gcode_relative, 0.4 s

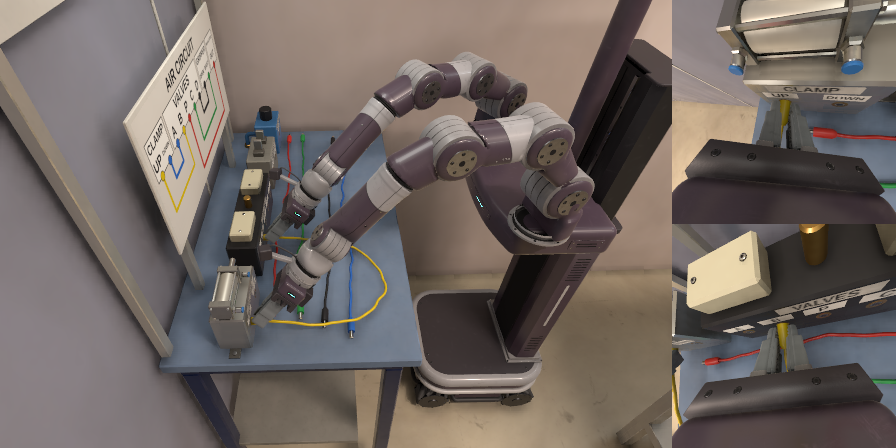R 662 119 59, 65 18 -74, 2 -98 -21, 14. L 661 357 60, 66 28 -70, 1 -93 -37, 14. Base. Camera 497 835 787, 1 -72 -70, -100 1 -2

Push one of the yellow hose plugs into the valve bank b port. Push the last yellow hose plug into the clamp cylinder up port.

T1 G91 G1 X-6.0 Y0.6 Z-0.8 A0.0 B0.0 C0.0 S0.0
T2 G91 G1 X-5.3 Y-0.4 Z-0.6 A0.0 B0.2 C0.0 S0.2
M100 (base) 0.4 0.0 0.0
